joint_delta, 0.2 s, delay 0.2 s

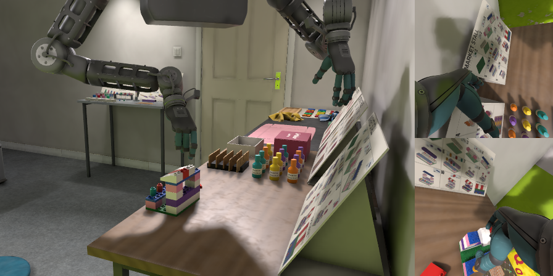R joints -13 39 -59 125 -28 -70 73, 245 -101 130, 0 1 -100, 100 2 0, 36, tips 15 12 113, 15 82 114, 6 44 74, -10 40 66. L joints -18 53 3 139 47 -97 36, 302 305 308, -46 0 -89, -89 0 46, 96, tips 15 12 123, 21 -106 124, 4 -106 125, -13 -107 122. Torso joints 563. Base. Camera 1121 -364 390, -91 34 -22, 34 94 2

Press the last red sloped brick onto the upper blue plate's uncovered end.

R425346513440334321677501t500500500i500500500m500500500r500500500 L500500500500499501500500 B500500500
